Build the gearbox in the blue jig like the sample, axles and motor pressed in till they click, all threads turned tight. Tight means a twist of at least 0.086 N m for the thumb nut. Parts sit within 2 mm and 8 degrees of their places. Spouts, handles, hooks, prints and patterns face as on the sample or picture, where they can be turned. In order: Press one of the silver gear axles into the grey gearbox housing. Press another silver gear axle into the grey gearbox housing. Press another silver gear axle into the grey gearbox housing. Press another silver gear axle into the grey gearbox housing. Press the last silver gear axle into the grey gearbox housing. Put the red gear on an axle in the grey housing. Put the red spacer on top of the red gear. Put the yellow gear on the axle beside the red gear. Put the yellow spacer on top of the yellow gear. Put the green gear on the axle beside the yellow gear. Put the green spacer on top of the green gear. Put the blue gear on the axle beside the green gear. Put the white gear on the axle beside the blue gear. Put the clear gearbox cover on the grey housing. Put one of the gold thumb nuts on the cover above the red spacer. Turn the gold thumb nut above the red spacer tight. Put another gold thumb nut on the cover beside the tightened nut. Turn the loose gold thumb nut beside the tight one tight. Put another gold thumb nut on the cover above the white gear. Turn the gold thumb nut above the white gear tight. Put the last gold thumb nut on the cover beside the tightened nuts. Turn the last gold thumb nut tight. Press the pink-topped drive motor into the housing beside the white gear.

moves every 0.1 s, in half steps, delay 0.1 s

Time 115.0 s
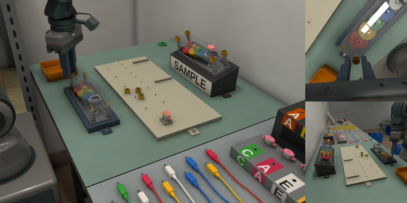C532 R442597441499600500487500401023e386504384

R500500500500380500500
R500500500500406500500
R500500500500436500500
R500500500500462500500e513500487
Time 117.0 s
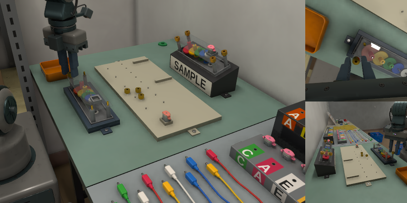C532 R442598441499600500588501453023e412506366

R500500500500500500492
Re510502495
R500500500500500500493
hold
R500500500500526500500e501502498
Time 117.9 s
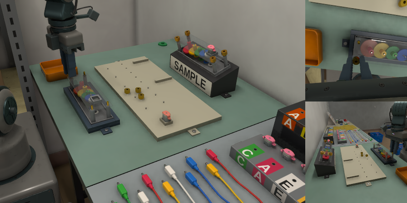C532 R442598441499600500559500419015e410506367

R500500500500626500500
R500500500500624500500
R500500500500624500500
R500500500500626500500
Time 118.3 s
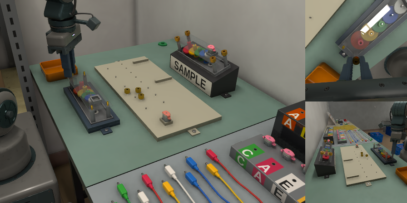C532 R442598441499600500474499404015e403505371

R500500500500626500500
R500500500500624500500
R500500500500624500500
R500500500500620500500
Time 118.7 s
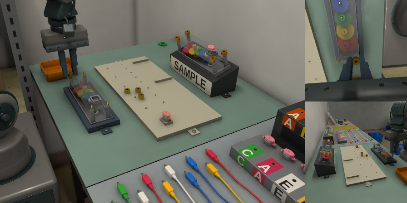C532 R442598441499600500408499460015e397504374

R500500500500610500500e488498511
R500500500500604500500
R500500500500610500500
R500500500500620500500
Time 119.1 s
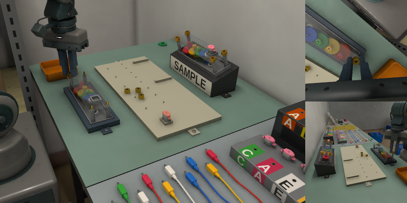C532 R442598441499600500408499539015e394504377

R500500500500624500500
R502500501500626500500
R502500501500626500500
R500500500500624500500
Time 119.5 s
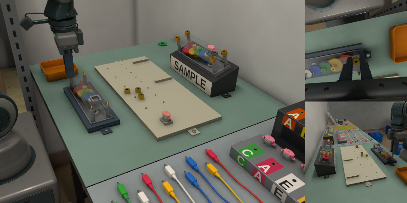C532 R442598441499600500471500596015e390504380

R500500500500624500500
R500500500500626500500
R502500501500626500500
R503500499500624500500
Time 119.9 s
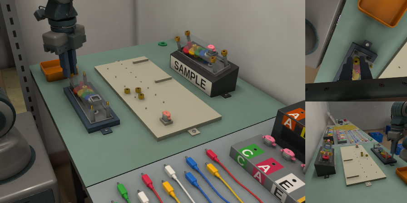C532 R442598441499600500557501582015e386504384

R501500498500624500500
R500500500500626500500
R500500500500626500500
R500500500500618500500
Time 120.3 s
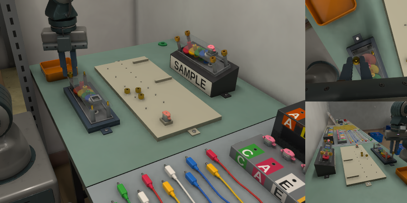C532 R442598441499600500600501507015e381505389

R500500500500576500500
hold
R500500500500504500500
hold
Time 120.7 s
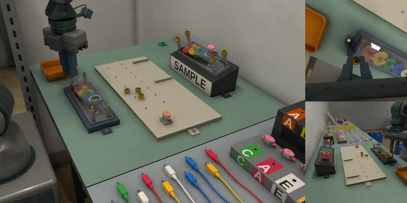C532 R442598441499600500588501453015e378506392

hold
R502500501500500500510
R502500501500500500508
hold
hold
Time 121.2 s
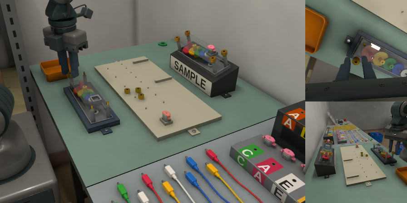C532 R442598441499600500588501453024e378506392

R498500499500492500500
R500498500500450500500
R500496500500404500500
R500498500500380500500
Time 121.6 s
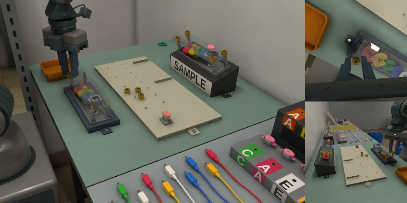C532 R442598441499600500594501465023e379505391

R500500500500376500500
R500500500500374500500
R500500500500374500500
R498500499500374500500
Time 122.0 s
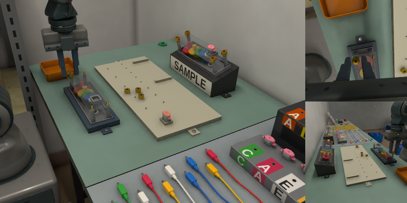C532 R442597441499600500587501550023e383504386

R500500500500376500500
R500500500500376500500
R500500500500376500500
R500500500500374500500
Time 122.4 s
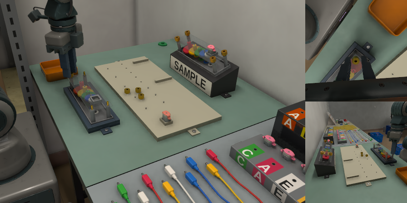C532 R442597441499600500516500599023e387504382

R500500500500374500500
R500500500500374500500
R500500500500376500500
R501500498500376500500
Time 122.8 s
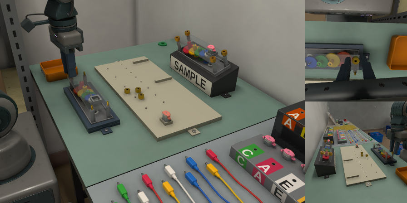C532 R442597441499600500432499574023e391504379

R500498500500374500500
R500498500501374498500
R500500500501376498500
R499500497500376500500
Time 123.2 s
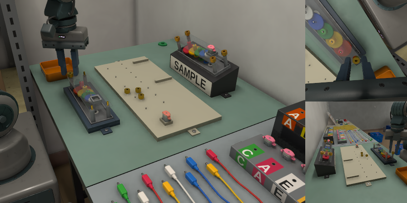C532 R442597441499600500400499493023e395504376

R501500498500374500500
R500500500500374500500
R500500500500376500500e530504480
R500502500500376500500
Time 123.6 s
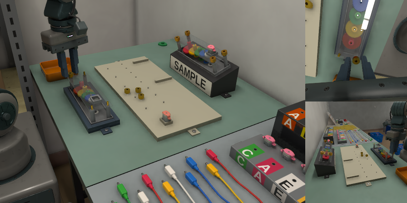C532 R442597441499600500443499418023e400504373

R502502501501374498500
R500502500501374498500
R500500500500384500500
R500500500500426500500
